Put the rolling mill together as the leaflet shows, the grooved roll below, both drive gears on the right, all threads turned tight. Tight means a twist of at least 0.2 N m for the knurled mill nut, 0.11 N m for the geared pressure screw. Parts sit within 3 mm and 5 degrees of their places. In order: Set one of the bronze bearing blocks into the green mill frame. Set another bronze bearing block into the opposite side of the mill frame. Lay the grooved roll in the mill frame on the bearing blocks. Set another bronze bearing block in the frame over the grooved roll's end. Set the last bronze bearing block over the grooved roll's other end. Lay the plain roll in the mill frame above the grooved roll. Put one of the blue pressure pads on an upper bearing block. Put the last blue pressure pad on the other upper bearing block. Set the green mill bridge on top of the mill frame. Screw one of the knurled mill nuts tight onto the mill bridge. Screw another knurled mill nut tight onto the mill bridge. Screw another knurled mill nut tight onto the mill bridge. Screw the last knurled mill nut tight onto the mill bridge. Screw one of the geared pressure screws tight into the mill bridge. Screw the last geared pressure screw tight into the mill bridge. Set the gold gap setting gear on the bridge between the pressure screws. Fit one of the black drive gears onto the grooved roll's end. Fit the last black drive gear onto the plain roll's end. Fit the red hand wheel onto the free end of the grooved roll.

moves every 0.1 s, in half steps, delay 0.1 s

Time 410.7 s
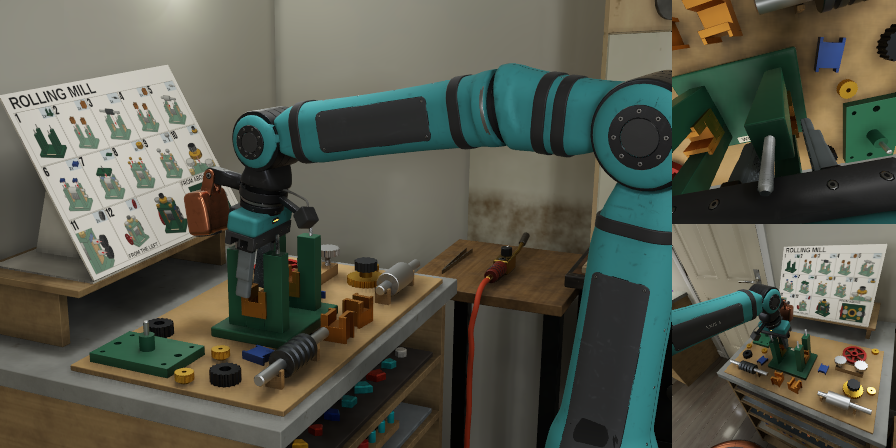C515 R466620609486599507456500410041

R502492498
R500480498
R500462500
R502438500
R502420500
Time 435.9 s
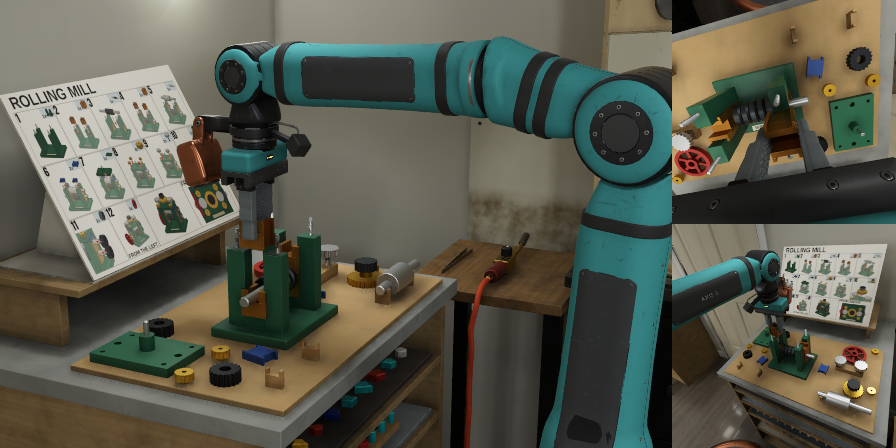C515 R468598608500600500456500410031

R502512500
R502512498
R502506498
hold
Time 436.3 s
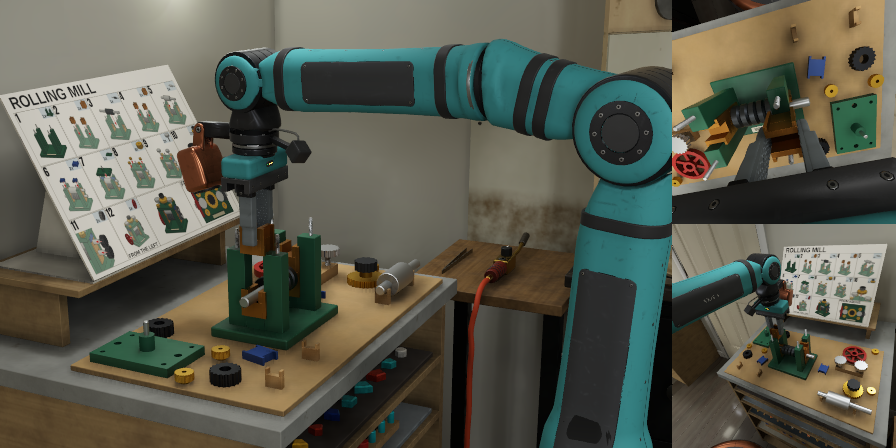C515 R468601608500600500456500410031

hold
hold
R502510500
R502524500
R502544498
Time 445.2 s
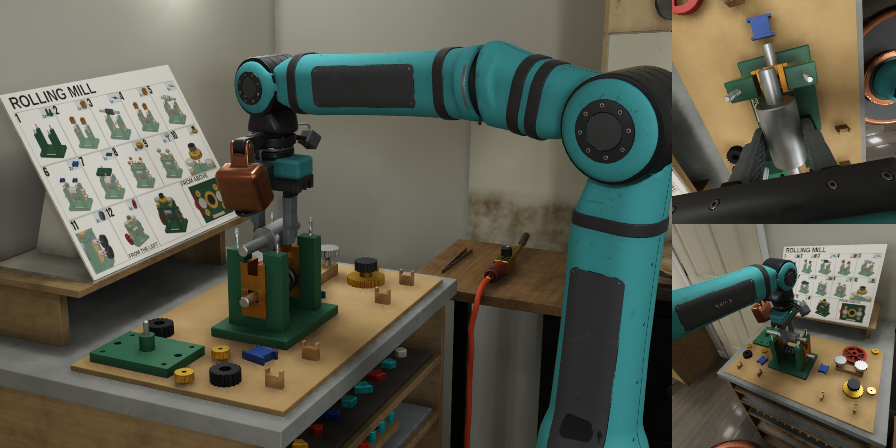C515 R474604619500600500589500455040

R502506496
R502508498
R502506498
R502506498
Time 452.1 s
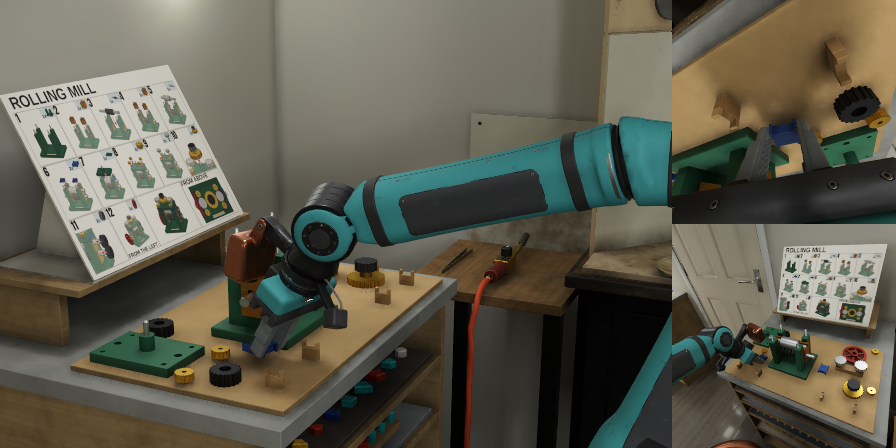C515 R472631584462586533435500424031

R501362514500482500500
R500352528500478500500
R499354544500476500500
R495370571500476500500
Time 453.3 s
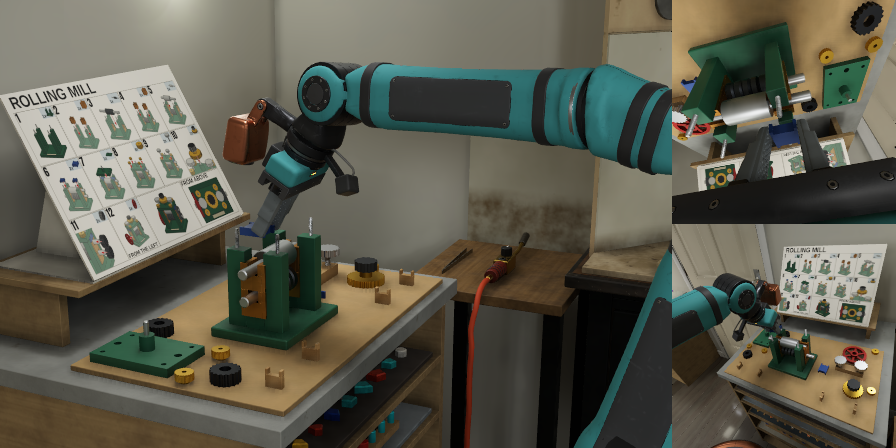C515 R471598607455587522455500410031

hold
hold
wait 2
R502502498
R500506498
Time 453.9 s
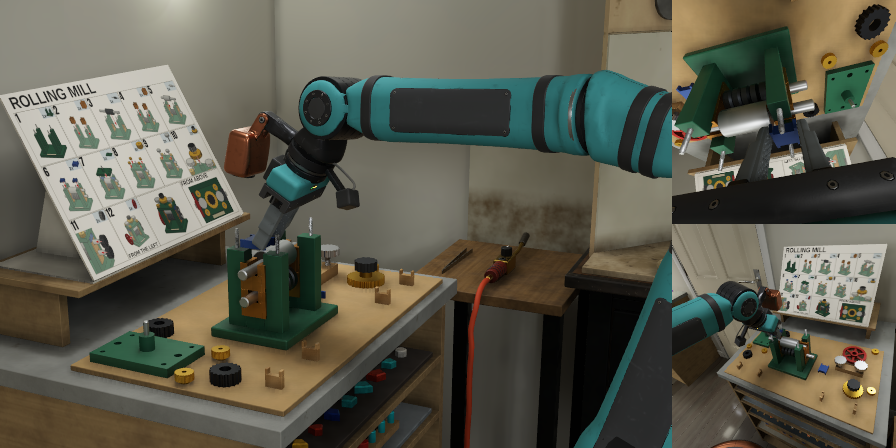C515 R471600607455587522455500410031

R500510498
R502512500
R502512500
R504512500
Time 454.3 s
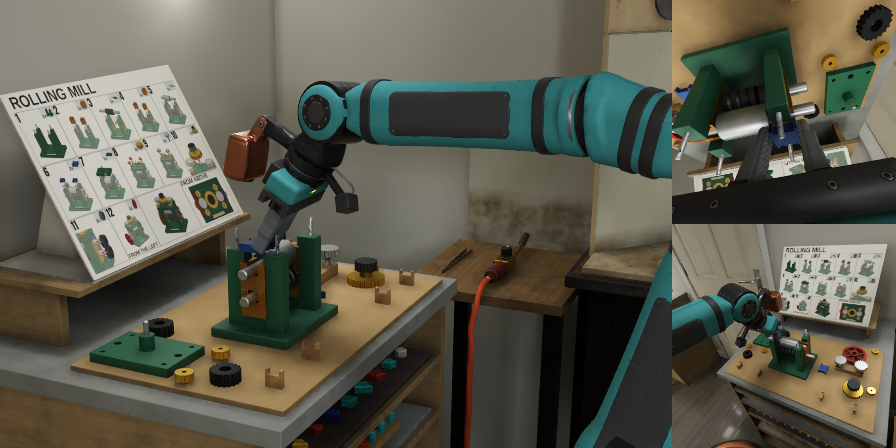C515 R471602607455587522455500410031

R502512498
R502512498
R502510498
R502510500
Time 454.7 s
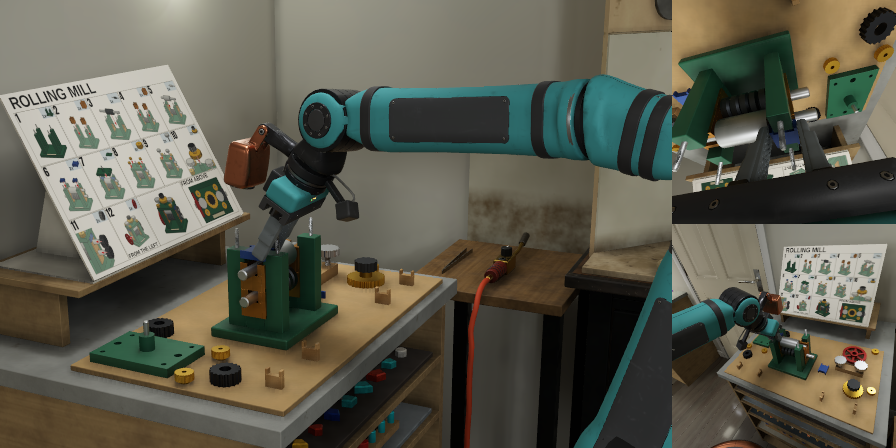C515 R471605607455587522455500410031

hold
R502504500
hold
R502502500500500498500
hold
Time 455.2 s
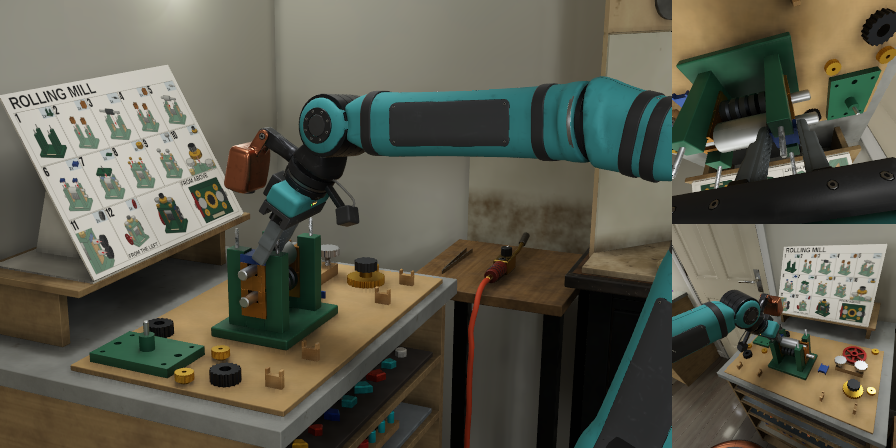C515 R471606607455586522455500410031

hold
R502498500500500500500
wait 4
R502498500500500500510
hold
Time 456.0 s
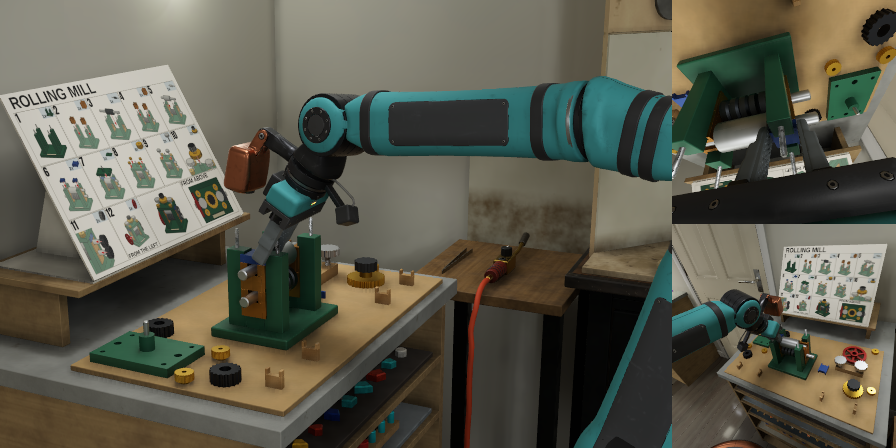C515 R471606607455587522456500410031

hold
hold
R502490498
R502478498
R502458500
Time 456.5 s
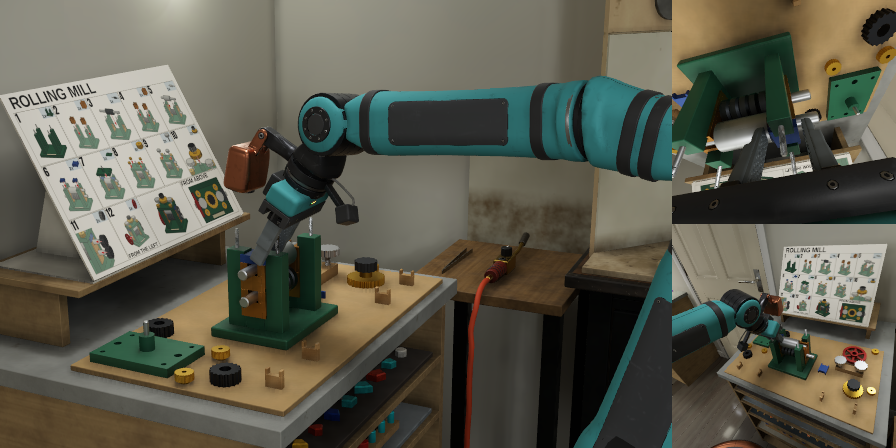C515 R471606607455587522456500410041

R502440502
R509430515
R521430541502502504500
R536438576505502508500
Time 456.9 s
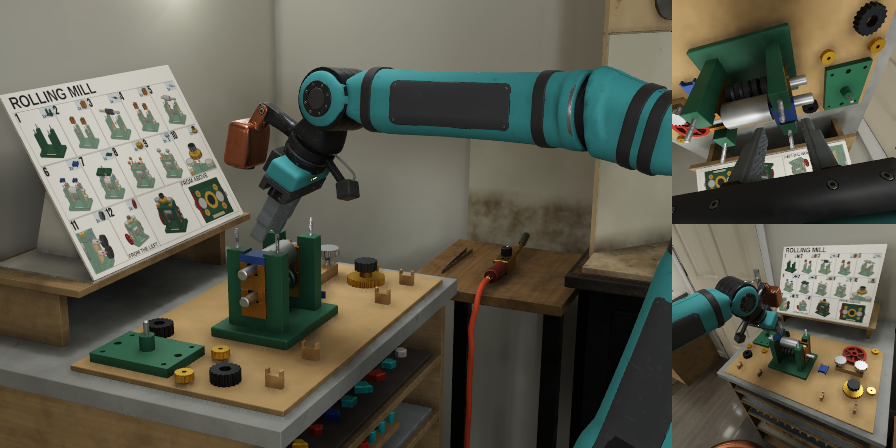C515 R472596608455587522456500410041

R550446607507502514500
R558466628509502515500
R564488638511502519500
R560526632511504519500
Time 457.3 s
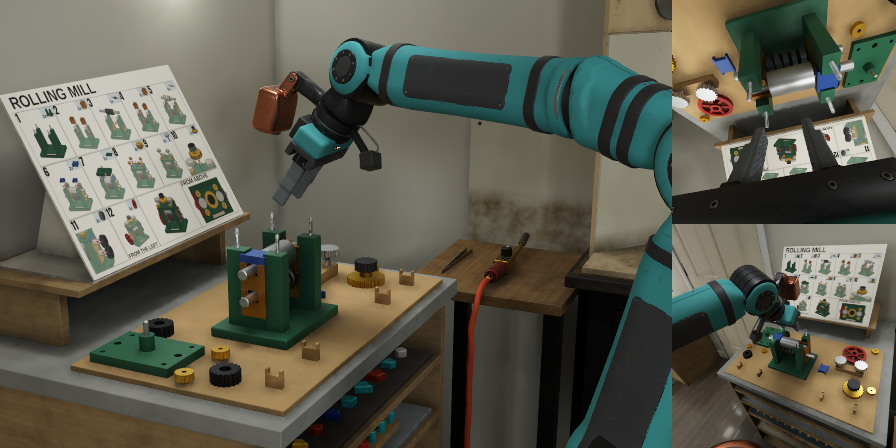C515 R480588626449582526455500411041

R553566616511504519500
R541600589509504515500
R529620560507502512500
R516616533505502508500
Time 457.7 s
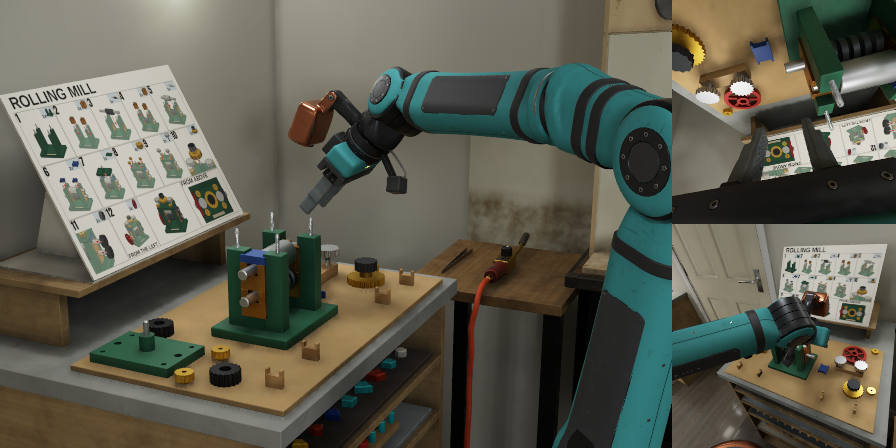C515 R489602646440574531453499412041

R509598513
R504576502
R502564498
R502560498
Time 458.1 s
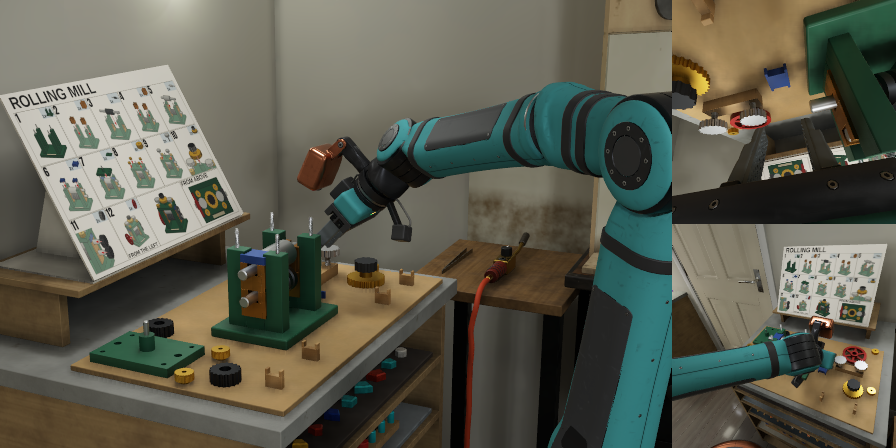C515 R490617648439572532453500412041

R502558498
R502554500
R502546498
R502534498
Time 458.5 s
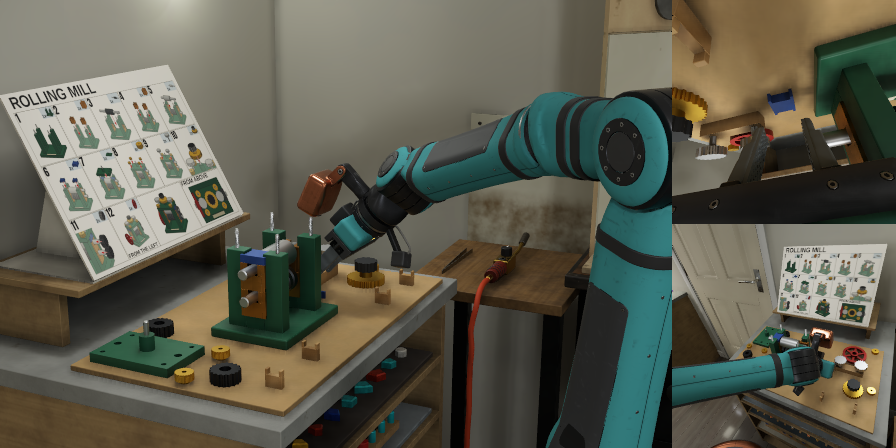C515 R490626648439572533453500412041

R502518498
hold
hold
hold
R502510498
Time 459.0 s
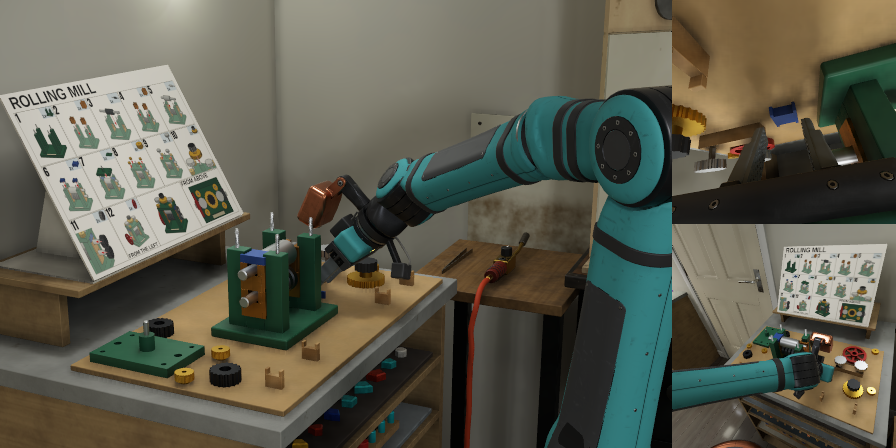C515 R490630648439572532453500412041

R502524498
R502530498
R502526500
hold
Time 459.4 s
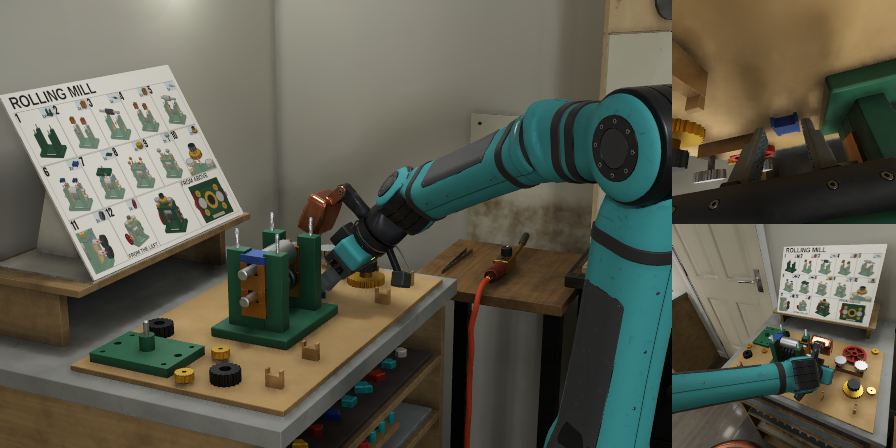C515 R490634648439573532453500412041

R502504500500500500460
hold
hold
R502498498
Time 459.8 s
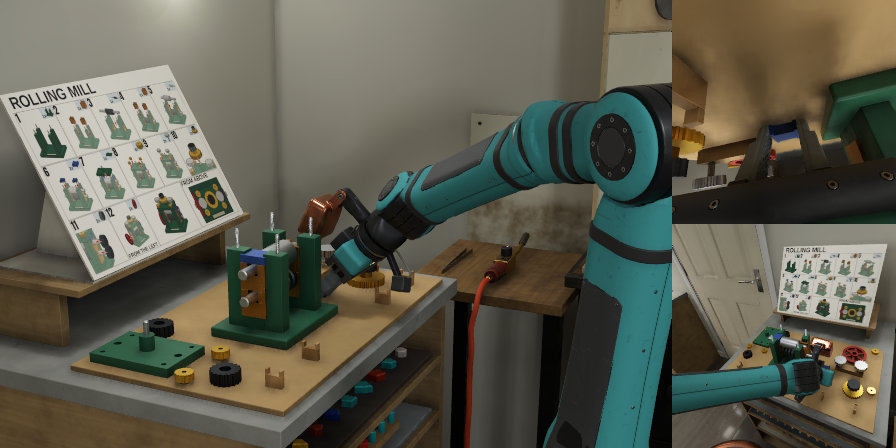C515 R490635648439573532453500412031

R502494498
R502480498
R502460498
R500434498
R500416498
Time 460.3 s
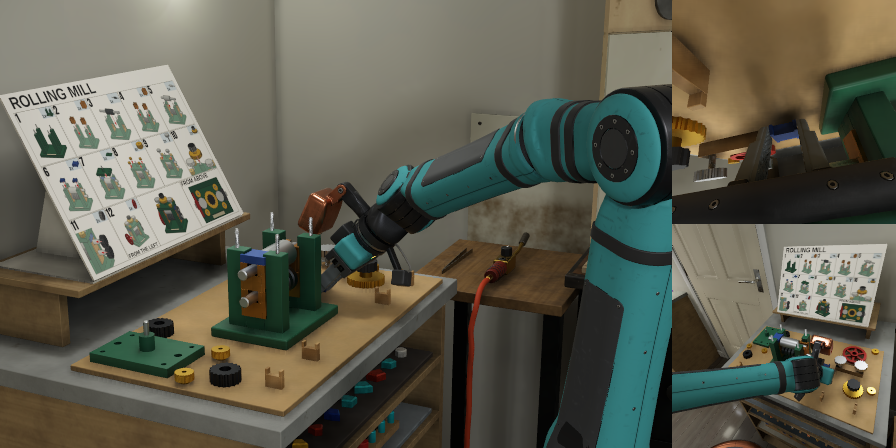C515 R490632648439573532453500412031

R500404498
R500394494
R497378482
R490364467502498500500
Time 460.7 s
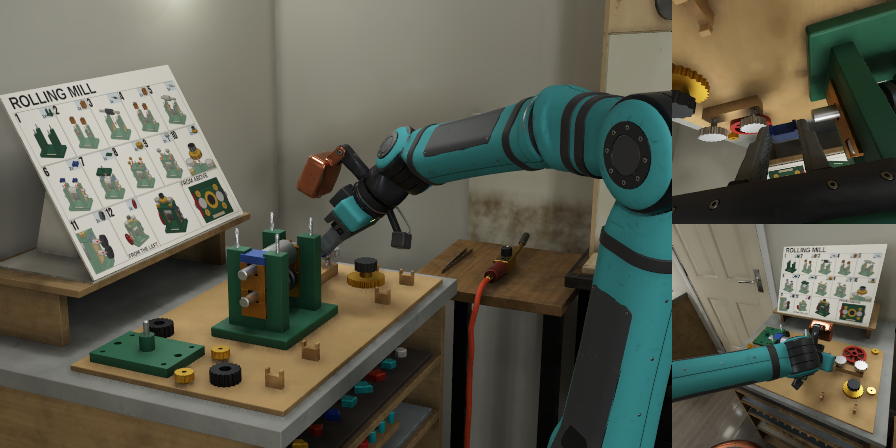C515 R490615648439573532453500412031

R482356447502496500500
R477364432
R474400426500496502500
R477446430
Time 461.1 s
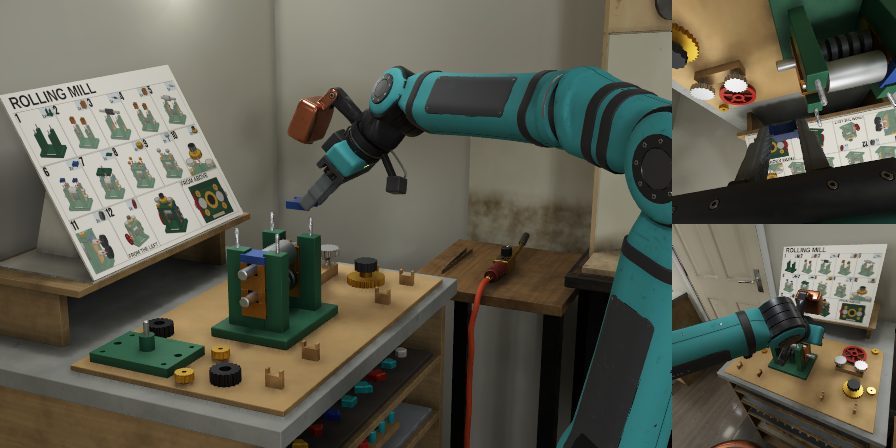C515 R486592639440573532454501411031

R482510447
R489556465
R495572482
R499560492500498500500
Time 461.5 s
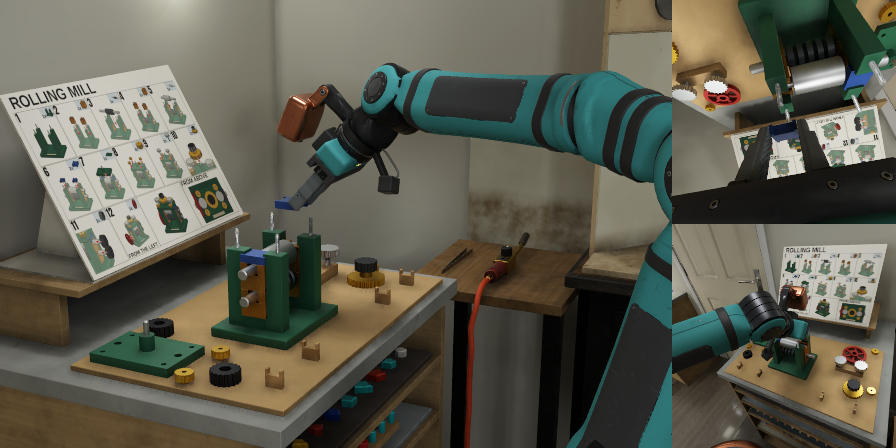C515 R483594630439572531455500411031

R502532498
hold
hold
hold
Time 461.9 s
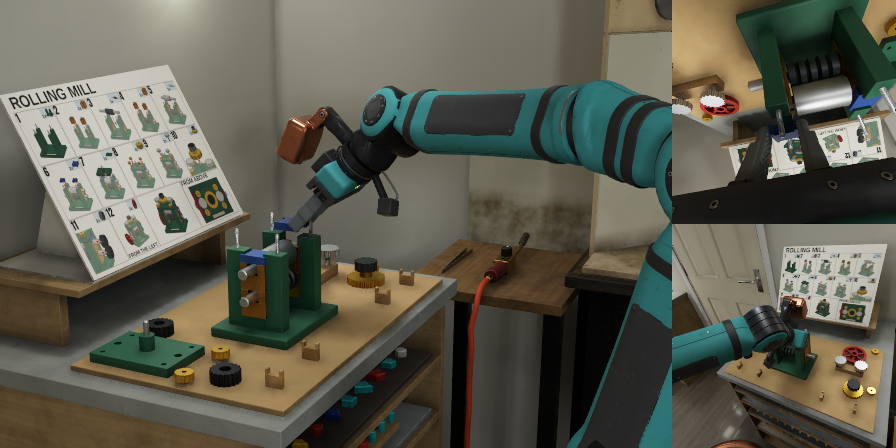C515 R483600630439573531456500410031

R502498498
R502502498
R504508498500500502500
R504510498
R504512498
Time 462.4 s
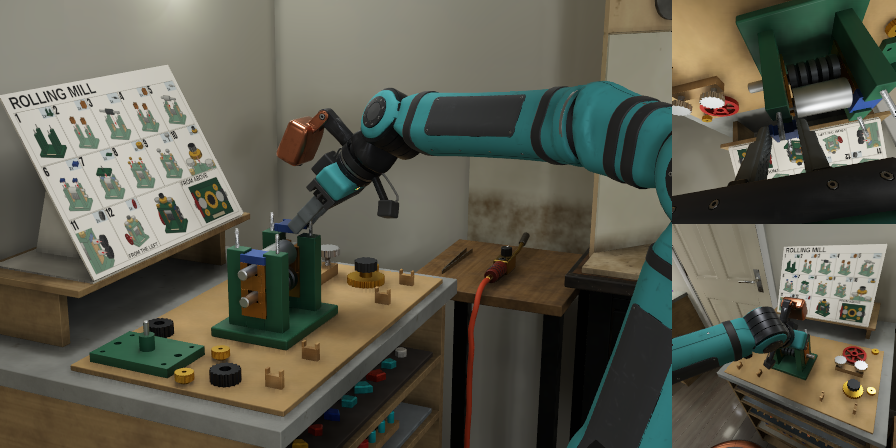C515 R483601630438572531456500410031

R502512498
R502512500
R502512500
R502510500
